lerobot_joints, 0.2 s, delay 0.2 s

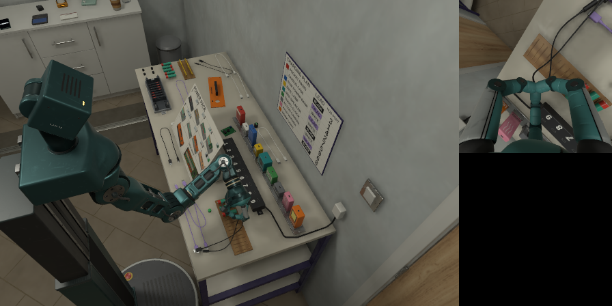R joints -19 21 91 -67 -108 -106, 494 -21 115, 6 -38 -92, -15 91 -39, 0, tips 0 -5 138, 6 4 137, -6 4 138. Torso joints 745. Base. Camera 226 -608 1298, 22 60 -77, 95 -33 1
{"j1.pos": -18.8, "j2.pos": 21.1, "j3.pos": 91.2, "j4.pos": -67.4, "j5.pos": -107.9, "j6.pos": -106.4, "grip.pos": 0, "thumb_x.pos": 0.0, "thumb_y.pos": -4.8, "thumb_z.pos": 137.8, "index_x.pos": 6.5, "index_y.pos": 3.7, "index_z.pos": 137.3, "middle_x.pos": -6.2, "middle_y.pos": 3.6, "middle_z.pos": 137.6, "t1.pos": 744.6, "forward.pos": 0.0, "left.pos": 0.0, "turn_left.pos": 0.0}

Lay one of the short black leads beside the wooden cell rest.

{"j1.pos": -14.9, "j2.pos": 29.8, "j3.pos": 67.4, "j4.pos": -56.9, "j5.pos": -98.7, "j6.pos": -94.1, "grip.pos": 11, "thumb_x.pos": 0.0, "thumb_y.pos": 13.8, "thumb_z.pos": 120.7, "index_x.pos": -15.1, "index_y.pos": -9.0, "index_z.pos": 113.8, "middle_x.pos": 16.7, "middle_y.pos": -9.3, "middle_z.pos": 113.1, "t1.pos": 744.6, "forward.pos": 0.0, "left.pos": 0.0, "turn_left.pos": 0.0}
